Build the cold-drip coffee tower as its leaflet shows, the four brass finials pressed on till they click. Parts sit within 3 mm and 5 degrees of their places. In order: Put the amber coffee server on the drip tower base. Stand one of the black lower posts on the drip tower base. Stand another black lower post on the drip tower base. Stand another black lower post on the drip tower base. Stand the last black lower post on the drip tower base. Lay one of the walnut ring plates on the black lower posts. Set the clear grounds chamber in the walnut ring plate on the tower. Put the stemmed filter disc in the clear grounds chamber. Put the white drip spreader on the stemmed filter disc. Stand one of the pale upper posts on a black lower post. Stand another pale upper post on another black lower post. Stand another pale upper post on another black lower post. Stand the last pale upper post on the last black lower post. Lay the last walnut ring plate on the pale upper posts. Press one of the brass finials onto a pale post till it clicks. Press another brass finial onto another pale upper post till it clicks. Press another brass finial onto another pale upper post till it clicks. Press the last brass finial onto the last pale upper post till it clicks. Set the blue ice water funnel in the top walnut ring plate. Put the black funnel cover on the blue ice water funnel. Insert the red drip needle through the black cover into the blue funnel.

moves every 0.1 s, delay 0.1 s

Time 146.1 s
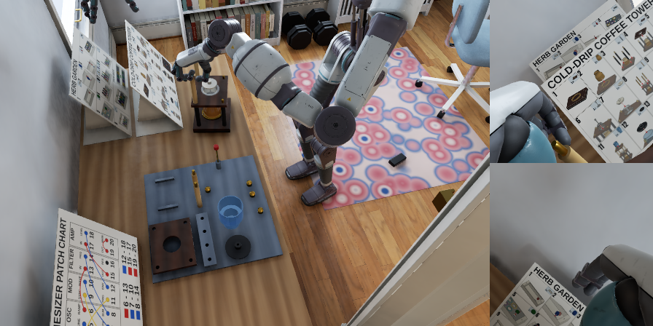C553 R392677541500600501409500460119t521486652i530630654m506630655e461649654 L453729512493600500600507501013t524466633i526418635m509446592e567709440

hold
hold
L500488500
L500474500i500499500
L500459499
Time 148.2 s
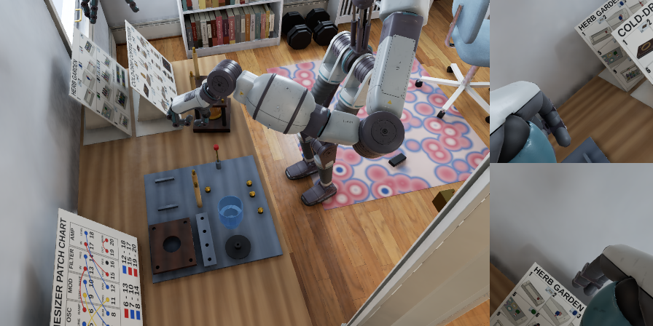C553 R392678541500600501409501460119t521486652i530630654m506630655e461648654 L456733454496600500600504501014t524466633i526417635m509446593e594697421

L503535456
L503536462
L502530469
L501523478
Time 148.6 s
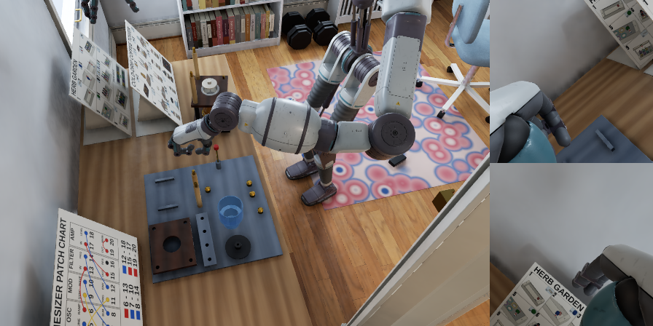C553 R392677541500600501409500460119t521486652i530630654m506630655e461648654 L457746438496600500600504501014t524466633i526417635m509446593e599698420

L501516485
L500508493
L500503498500499499500
hold
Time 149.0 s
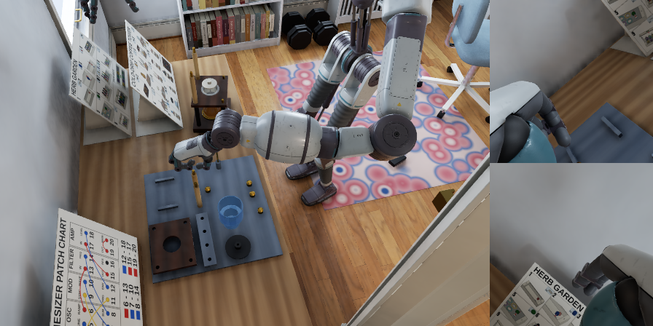C553 R392677541500600501409500460119t521486652i530630654m506630655e461648654 L458752432496600500600504501014t524466633i526417635m509446593e600699421

hold
L500509501499501500500
L501517501
L501524501
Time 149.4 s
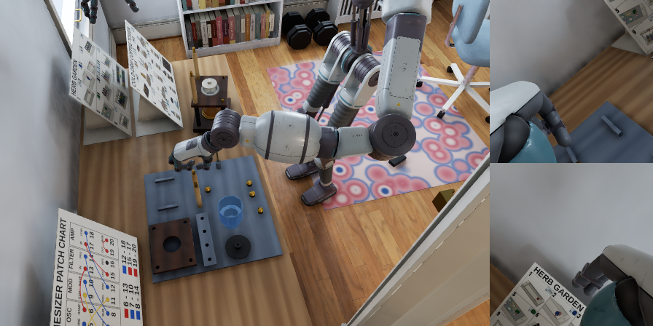C553 R392677541500600501409500460119t521486652i530630654m506630655e461648654 L458754432496600499600504501014t524466633i526417635m509446593e599700421

L500522500
L499520499
L500517499t500499500i500502500
L500513500t500496500i500505500
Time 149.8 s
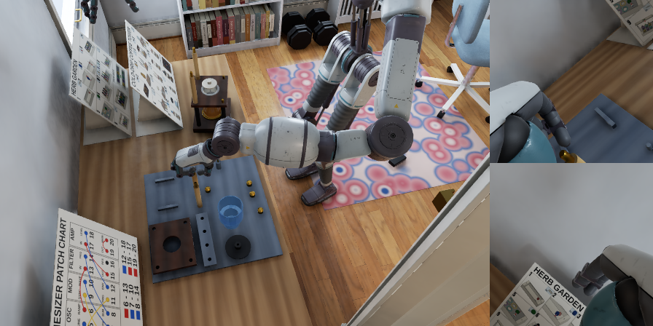C553 R392677541500600501409500460119t521486652i530630654m506630655e461648654 L458763432497600499600503501014t524466633i526417635m509446593e599703423

L500509501
L500504500i501505500
Li501505500
Lt500499500i501505500
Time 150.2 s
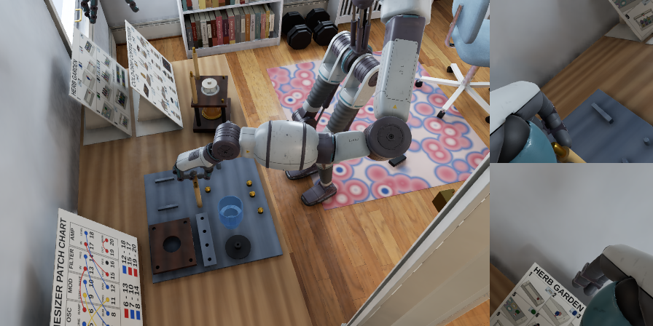C553 R392677541500600501409500460119t521486652i530630654m506630655e461648654 L458766432496600499600504501007t524462633i526423635m509446593e599704424

Lt500498500i501505500
Lt500501500i499500500
L500499500t500495498i500505497m500500498
L500497500t501489495i502510494m500501496
